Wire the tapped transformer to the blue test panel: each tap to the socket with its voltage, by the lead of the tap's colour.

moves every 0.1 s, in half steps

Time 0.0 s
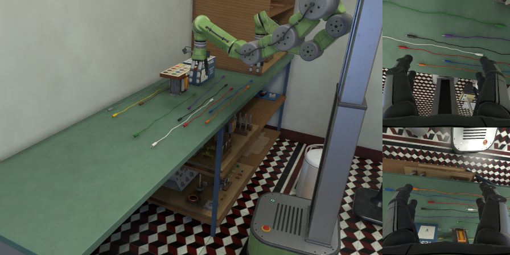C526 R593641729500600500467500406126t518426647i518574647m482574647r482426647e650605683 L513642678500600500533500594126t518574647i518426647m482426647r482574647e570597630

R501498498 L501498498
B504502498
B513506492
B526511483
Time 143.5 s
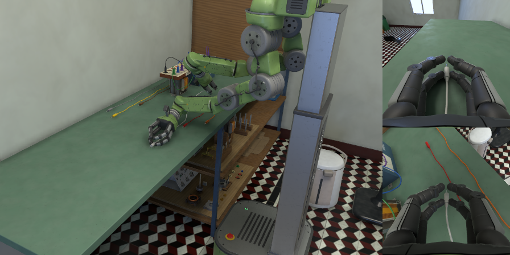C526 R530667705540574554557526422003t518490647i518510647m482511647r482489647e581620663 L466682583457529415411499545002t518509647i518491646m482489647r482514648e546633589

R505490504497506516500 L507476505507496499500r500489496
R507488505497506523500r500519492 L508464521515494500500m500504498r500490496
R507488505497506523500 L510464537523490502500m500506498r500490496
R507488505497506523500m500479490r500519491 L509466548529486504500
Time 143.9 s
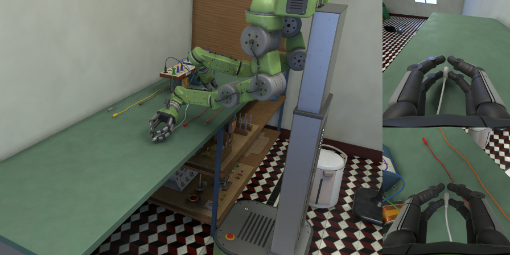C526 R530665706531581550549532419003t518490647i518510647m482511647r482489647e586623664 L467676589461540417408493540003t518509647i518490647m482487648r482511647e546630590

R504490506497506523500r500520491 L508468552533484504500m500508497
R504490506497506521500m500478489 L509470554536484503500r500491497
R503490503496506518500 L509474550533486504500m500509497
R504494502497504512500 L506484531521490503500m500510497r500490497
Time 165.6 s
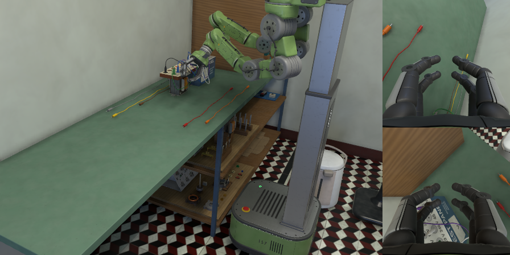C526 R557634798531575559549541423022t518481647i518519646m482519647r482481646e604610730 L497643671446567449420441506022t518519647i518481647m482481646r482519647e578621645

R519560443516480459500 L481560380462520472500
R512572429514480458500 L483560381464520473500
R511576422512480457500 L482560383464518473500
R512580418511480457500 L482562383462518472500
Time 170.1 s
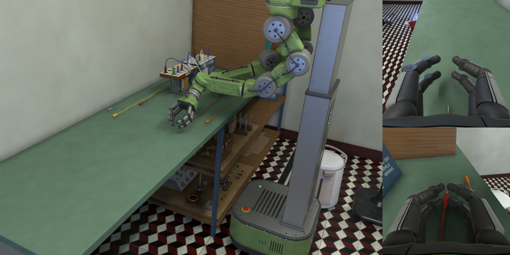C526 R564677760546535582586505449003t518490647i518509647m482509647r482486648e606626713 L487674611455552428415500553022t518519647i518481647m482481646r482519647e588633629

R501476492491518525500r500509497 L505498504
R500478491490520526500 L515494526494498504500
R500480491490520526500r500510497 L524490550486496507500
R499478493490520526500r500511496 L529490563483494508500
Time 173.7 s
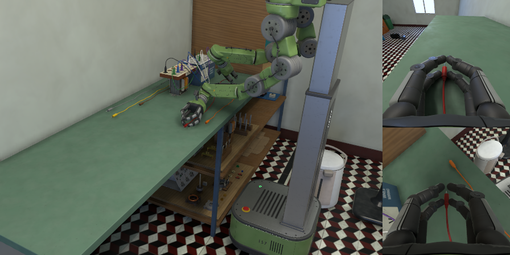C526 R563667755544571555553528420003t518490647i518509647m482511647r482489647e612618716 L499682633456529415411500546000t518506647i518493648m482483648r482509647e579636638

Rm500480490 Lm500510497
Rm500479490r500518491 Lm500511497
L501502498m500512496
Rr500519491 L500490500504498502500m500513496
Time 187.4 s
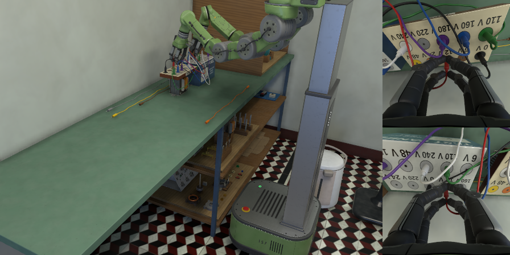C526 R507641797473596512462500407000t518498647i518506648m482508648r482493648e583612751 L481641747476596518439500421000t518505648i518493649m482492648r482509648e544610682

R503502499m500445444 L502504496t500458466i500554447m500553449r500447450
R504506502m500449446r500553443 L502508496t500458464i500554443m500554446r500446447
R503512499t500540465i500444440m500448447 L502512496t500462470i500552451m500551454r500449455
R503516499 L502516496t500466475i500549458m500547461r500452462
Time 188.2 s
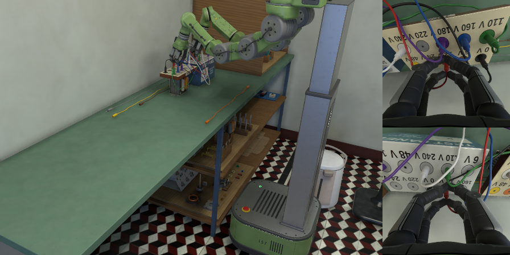C526 R508643797471595513462501407000t518499646i518507648m482505646r482494647e584614751 L482643746475595519439500421000t519502647i518493649m482493647r482509647e544611681

R498534499 L501530498t500484492i500526486m500523488r500476489
R501536498 L501532498t500488495i500519491m500517493r500483493
L501532498t500491496i500515493m500513495r500487495
Lm500513495
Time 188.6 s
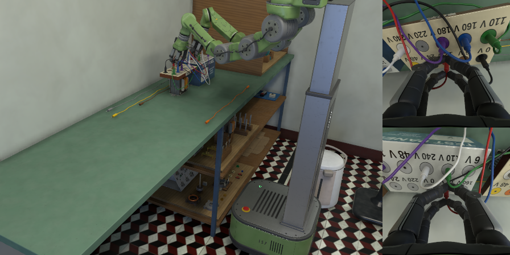C526 R508643797470595513462501407000t518499646i518507648m482505646r482494647e584615750 L481644747474595520439500421000t518503648i518493649m482493647r482509647e544612681

Lt500490495i500516493m500514495r500486495
Lt500489495i500518492m500515494r500484494
Lt500488494i500519491m500517493r500483493
Lt500487494i500520490m500518493r500481493
Lt500486493i500522489m500519492r500480492
Lt500485493i500523488m500520491r500479491
R499530497 L501524498t500485492i500524487m500522490r500478490
R499520497 L501518498t500484491i500526486m500523489r500476489
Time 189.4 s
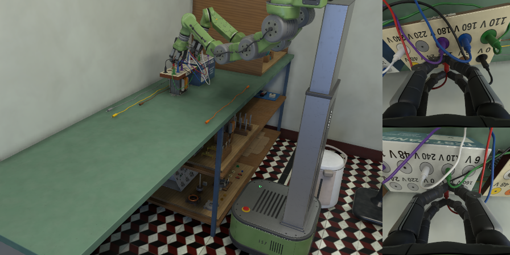C526 R508643797470595513462501407000t518499646i518507648m482505646r482494647e584615750 L482644747474595519439500421000t518503648i518493649m482493647r482509647e544612681

R499510497 L501512498t500485492i500525487m500522490r500477490
R499504497m500449447 L501506498t500489494i500519491m500516493r500483493
R499502497497500497500t500535471i500448449m500453456r500550452 Lt500492495i500516492m500513494r500486494
Rt500516488i500468477m500472481r500530479 L502506496t500500497i500506495m500504497r500494497
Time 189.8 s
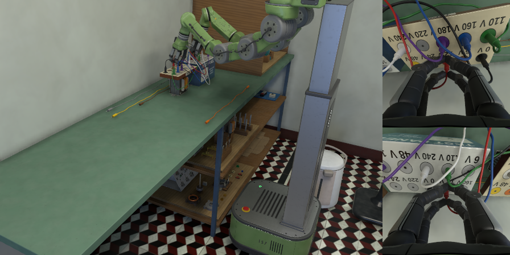C526 R508642798472595512462500407000t518499646i518507648m482505646r482494647e584614751 L481643747476595519439500421000t518503647i518493649m482493647r482509647e544611681

Rt500493499i500498495m500500498r500501496 Lt500509499i500495497m500495499r500503499
Rt500487500i500509498m500510500r500490499 Lt500511500i500492499m500492500r500506500
Rt500489501m500512501r500489500 Lt500509500m500491500r500507500
Rm500513502r500489501 Li500494500r500506500
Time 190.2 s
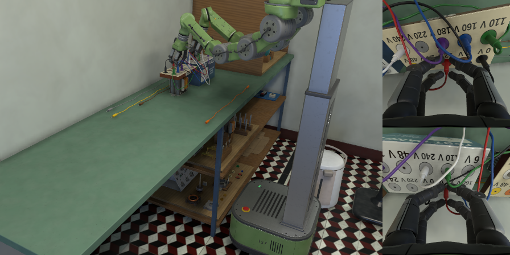C526 R507643797473596511462500407008t518488646i518511646m482511646r482488646e584614751 L481645747477596518439500421010t518514647i518487647m482487646r482514646e544611681

R503496497i500504501m500507501r500495501 Li500497500m500498500r500502500
Rr500499500
Rm500500501r500501500
Rm500498500
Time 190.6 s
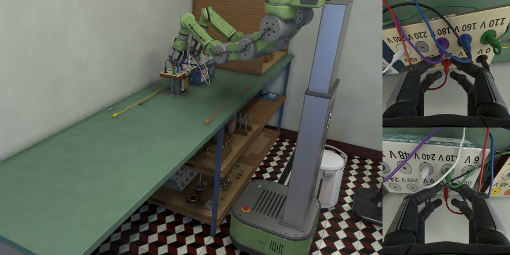C526 R508643797473596511462500407014t518485647i518515647m482517647r482484647e584613751 L482644747477596518439500421014t518515646i518485647m482485646r482516646e544611681

Rr500501500
Rr500501500
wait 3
R501500498
L502500496
hold
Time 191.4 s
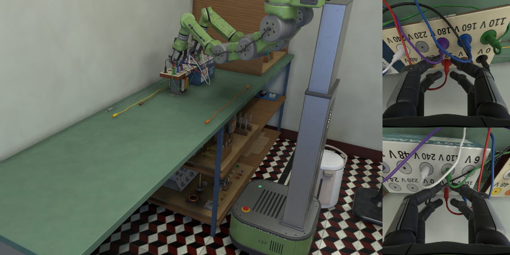C526 R507643798473596511462500407014t518485647i518515647m482516647r482485646e584613751 L481644747477596518439500421014t518515646i518485647m482485646r482516646e544611681

hold
R502494496 L502494496
R504476495 L505476493
R510454493t500497500i500503500m500503500r500497500 L508452492t500503500i500497500m500497500r500503500
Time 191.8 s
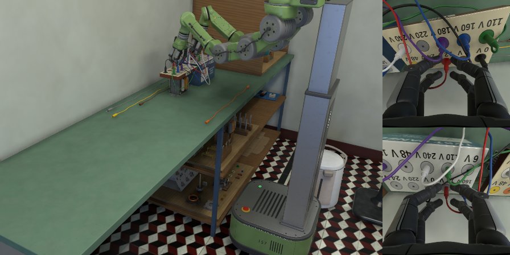C526 R508640797473596511462500407015t518485647i518515647m482516647r482485646e584613751 L482642746477596518439500421014t518515646i518485647m482485646r482516646e544611681

R512438492t500496500i500504500r500496500 L511436490t500504500i500496500m500496500
R517432492501500498500 L513428486r500503500
R525434493502498495500i500502500 L516436474495502502500
R533444495505496489500m500501500 L516450459487504501500
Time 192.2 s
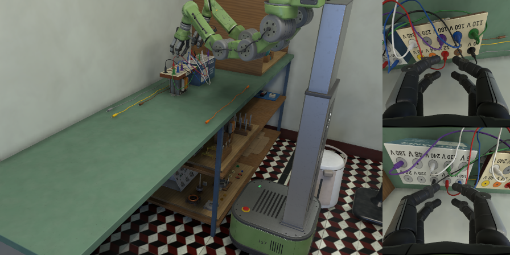C526 R512627797475596512463502407022t518481647i518519647m482519647r482481646e583607751 L484628743476596516438498421022t518519646i518481647m482481646r482519646e544607682

R550464500512490479500 L517478431475508502500
R566486503516486468500 L518504405463512505500
R581502505520482459500 L521526384456516507500
R587510506522480455500 L522532376452516505500
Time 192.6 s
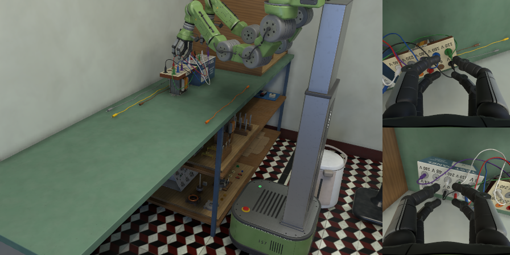C526 R526625798495597522476521405022t518481647i518519647m482519647r482481646e586600748 L488630723472596494432476431022t518519646i518481647m482481646r482519646e548607677

R591514507524478451500 L522536372449516506500
R589516507526478452500 L521536374448516508500
R588516508526478452500 L522538376447516507500
R588518508526480452500 L521538378447516505500
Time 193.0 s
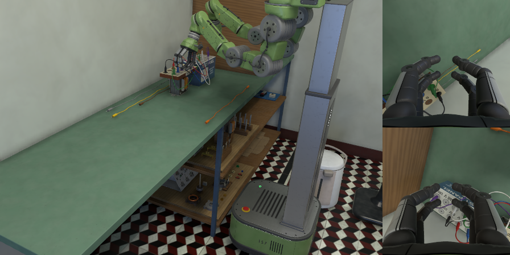C526 R545628801521589540501541409022t518481647i518519647m482519647r482481646e594600740 L492636696465587466427452452022t518519646i518481647m482481646r482519646e559611665

R586518508524480451500 L522540381449518501500
R584522502523478453500 L523540388452520499500
R578532491521478452500 L525544399455524489500
R572544475517476453500 L526546411459528480500
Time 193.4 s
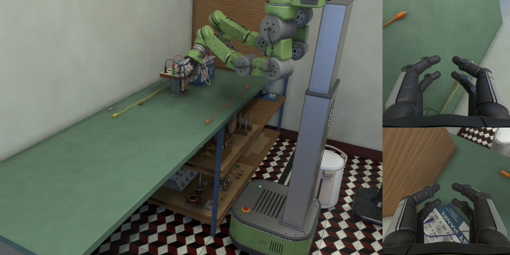C526 R563633801540572557529549418022t518481647i518519647m482519647r482481646e603606732 L496645674461574446419444481022t518519646i518481647m482481646r482519646e569618654

R563558458510474452500e547572458 L527548420460530471500e536494454
R555570446504472451500e550576457 L526550426461528470500e531496459
R550580437502472451500e554558456 L527550429464528469500e530512463
R549582434502472451500e557540460 L527550429464530469500e530524463
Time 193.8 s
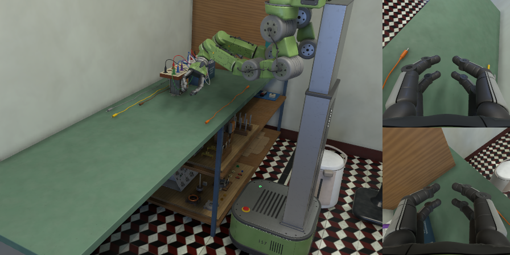C526 R574647790548554569560536429022t518481647i518519647m482519647r482481646e615619723 L501655659464567435408462513022t518519646i518481647m482481646r482519646e576619644

R549580434501474452500 L528550432464530469500e531526464
R549580434501474452500 L528552432464528469500e531528464
R549580434501474454500 L527552433465528469500e533524464
R548578436502474457500 L527550435467526470500e534518463
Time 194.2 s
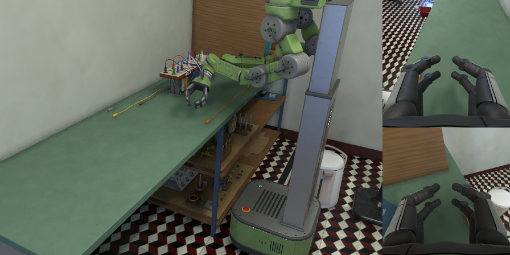C526 R584663776549537579581513443022t518481647i518519647m482519647r482481646e627625716 L507665644463557427408490539022t518519646i518481647m482481646r482519646e583625636

R545572443500480465500 L527546440474522475500e533516464
R536560453500486476500 L524542445481516483500
R523534473499494488500 L515524467489508491500
R509512491 L508510488
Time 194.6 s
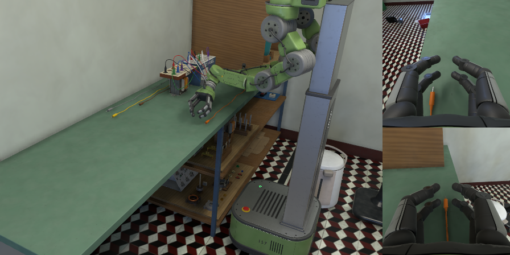C526 R590673768547529584587500451022t518481647i518519647m482519647r482481646e632628714 L510672635462552424412505548022t518519646i518481647m482481646r482519646e589627630

R503502499 L502500501500500500500
hold
R502502501500500500500e499496502 L500498500
R505522504500496500500e500504500
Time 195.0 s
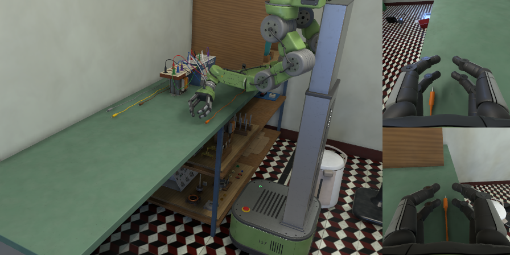C526 R590674768547529583587500451022t518481647i518519647m482519647r482481646e632628715 L510672635462553424412505548022t518519646i518481647m482481646r482519646e589627630

R509540510500494500500
R509544510
R504532506
R502518501
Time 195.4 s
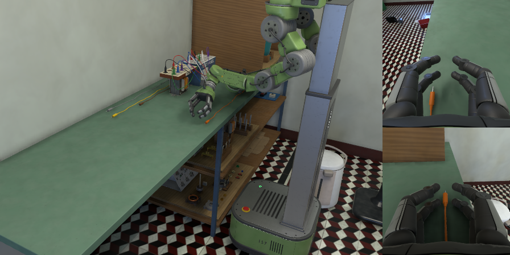C526 R591682770545529585588500453022t518481647i518519647m482519647r482481646e632631715 L510672635462553424412505548022t518519646i518481647m482481646r482519646e589627630

hold
R503502499
Rt500505500i500495500m500495500r500504500
hold
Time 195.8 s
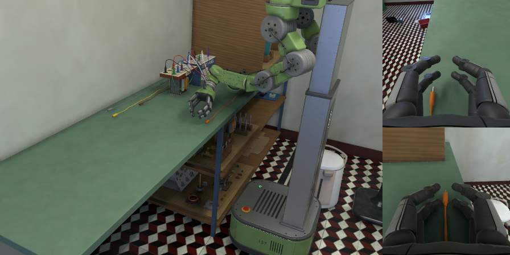C526 R591682770545529585588500453018t518483647i518517647m482519647r482481647e632631715 L510672635462553424412505548022t518519646i518481647m482481646r482519646e589627630

Rt500505500i500495500m500495500r500505500
Rt500505500i500495500m500493499r500505500
Rt500505500i500495500m500493499r500505500
Rt500505500i500495500m500493499r500506500
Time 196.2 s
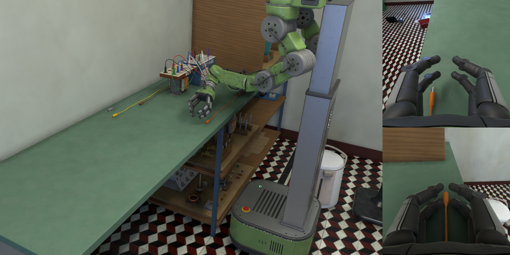C526 R591682770545529585588500453006t518489647i518512647m482515647r482485647e632631715 L510672635462553424412505548022t518519646i518481647m482481646r482519646e589627630

Rt500505500i500494500m500493499r500506500
Rt500505500i500494500m500494500r500506500
Rt500505500i500494500m500497500r500504499
Rt500502499i500496498m500494498r500507497
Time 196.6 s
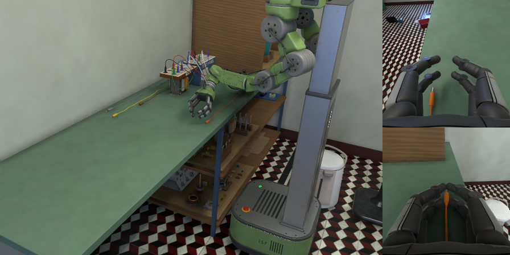C526 R590682770544529585589500454000t518494647i518507648m482512648r482487648e632631715 L510672635462553424412505548022t518519646i518481647m482481646r482519646e589627630

hold
Rt500499499i500499498m500496498r500505498
Rt500498500i500502500m500497499r500504499
Rt500497500i500503500m500498499r500503499
R504496500t500498500m500497499
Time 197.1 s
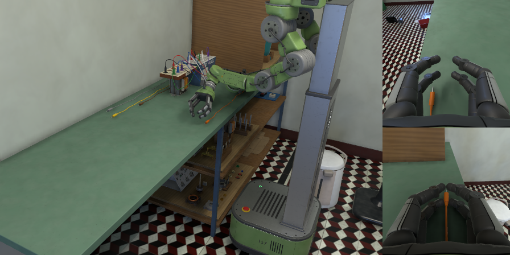C526 R591682770544529585588500453001t518491647i518509646m482512647r482487647e632631715 L510672635462553424412505548022t518519646i518481647m482481646r482519646e589627630

R504482500499502502500r500504499
R501470498497504507500m500496499r500505499
R500468496496510514500
R499472493494514519500m500495499r500506498
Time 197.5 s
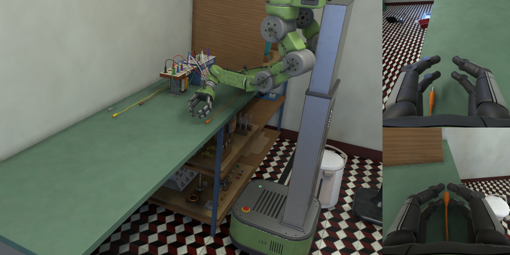C526 R591677770546534582586505449003t518490646i518510646m482512647r482488648e634629715 L510672635462553424412505548022t518519646i518481647m482481646r482519646e589627630

R500476491492518523500r500506498
R500478491493520525500m500494498r500507497
R500480491492520527500m500493498
R500480491492520527500r500507497 L515498506496502505500
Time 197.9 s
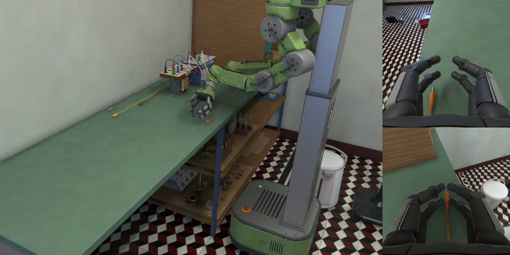C526 R590673768549548573576517438003t518490646i518510646m482512648r482488647e634626715 L510672635462552424412505548022t518519646i518481647m482481646r482519646e589627630

R500478489490520526500m500492497r500507497 L538494519489502510500
R502478490490520526500r500508497 L554496526483502514500
R500480489492520527500m500491496e506496501 L556502527480502515500
R500480491492520527500e506500501 L554508526480502515500
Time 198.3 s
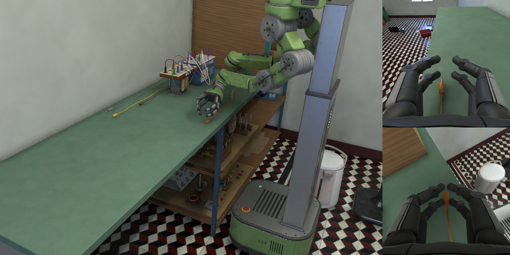C526 R590669765548562563562527426003t518490646i518510646m482512648r482488647e636624715 L520672641455539419413502549022t518519646i518481647m482481646r482519646e590627630

R500480491490520526500m500491496r500509497e507500499 L551514527483500514500
R501484492493516521500m500490496 L539514520488500512500
Rr500510496 L520508509
Rm500490496
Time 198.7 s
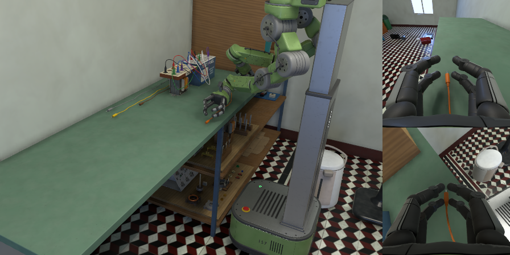C526 R590667764545570556552530420003t518490646i518510646m482512647r482488647e637624715 L527673644452529417413499550022t518519646i518481647m482481646r482519646e589626632

Rm500489496
Rr500511496
Rm500489495
Rm500488495
R500500500r500512495 L502500501
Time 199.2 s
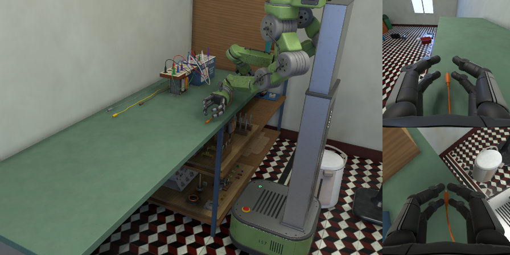C526 R590667764545569556552530420003t518490646i518510646m482511647r482488647e637624715 L527673644453530417413500549022t518519646i518481647m482481646r482519646e589626632

Rm500488495 L501500503
R502500501m500487495
Rr500513495
hold
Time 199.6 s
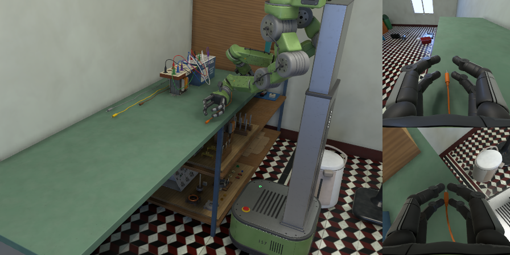C526 R590667764546569556552530420003t518490646i518510646m482511647r482488647e637624715 L527674644453530417413500549022t518519646i518481647m482481646r482519646e589626633

Rm500486494r500514494 L501502498
L495522496
L489542495
L491544496498498499500
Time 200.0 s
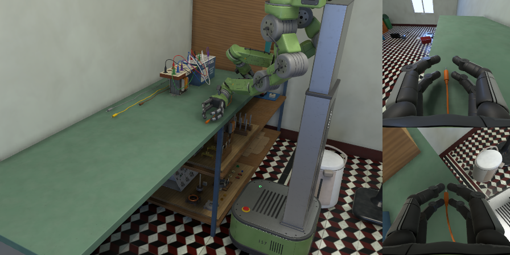C526 R590667764545569556552530420003t518490646i518510646m482511647r482489647e637624715 L525679644453529417413500549022t518519646i518481647m482481646r482519646e588629634

Rm500485494r500515494 L496532498
Rm500485493 L501518498
Rr500515493
Rm500484493 Lt500498500i500503500m500503500r500498500
